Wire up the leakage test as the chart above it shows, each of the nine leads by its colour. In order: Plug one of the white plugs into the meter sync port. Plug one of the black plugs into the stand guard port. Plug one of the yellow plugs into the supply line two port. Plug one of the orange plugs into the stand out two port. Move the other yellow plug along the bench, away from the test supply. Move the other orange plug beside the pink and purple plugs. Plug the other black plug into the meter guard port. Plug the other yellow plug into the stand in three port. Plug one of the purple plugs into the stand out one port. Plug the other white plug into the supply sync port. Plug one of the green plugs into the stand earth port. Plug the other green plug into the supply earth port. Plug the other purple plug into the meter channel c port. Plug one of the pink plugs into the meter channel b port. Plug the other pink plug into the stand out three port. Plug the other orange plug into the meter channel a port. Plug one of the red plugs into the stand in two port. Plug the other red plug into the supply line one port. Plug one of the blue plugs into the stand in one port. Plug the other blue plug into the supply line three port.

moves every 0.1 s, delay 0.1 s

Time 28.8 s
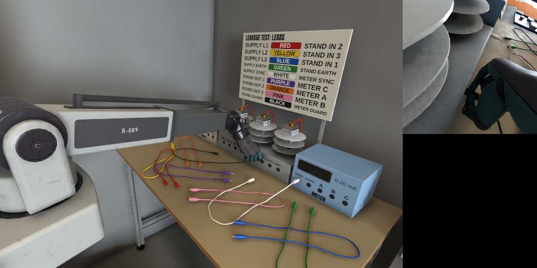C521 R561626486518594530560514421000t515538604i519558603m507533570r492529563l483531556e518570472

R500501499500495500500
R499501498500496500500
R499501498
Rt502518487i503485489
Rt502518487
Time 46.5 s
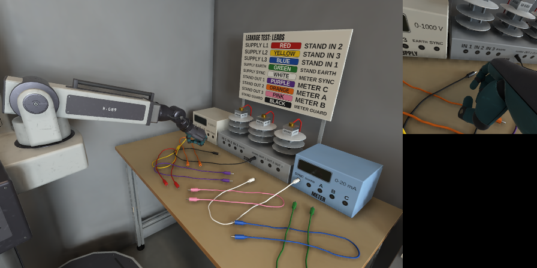C521 R493616511488593536599507514003t518532604i518563604m507536587r492531578l482532570e453561471

hold
hold
hold
R501501501
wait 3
B498498500
B492490500
B485480500
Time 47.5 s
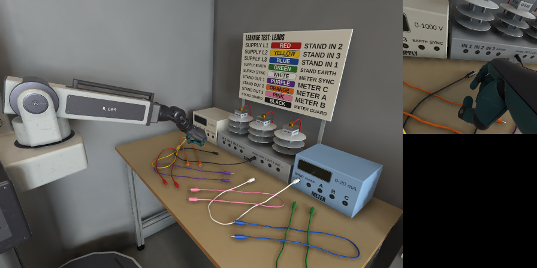C521 R493616509489593536599507514003t518532604i518563604m507536587r492531578l482532570e453562469

B478470500
B473464500
B470461500
B471462500
B474465500
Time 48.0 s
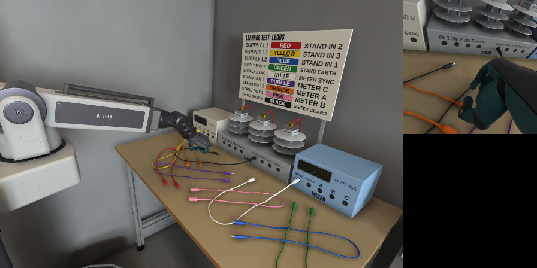C521 R498616485488592536599507514003t518532604i518563604m507536587r492531578l482532570e457562446

B479472500
B486482500
hold
hold
hold
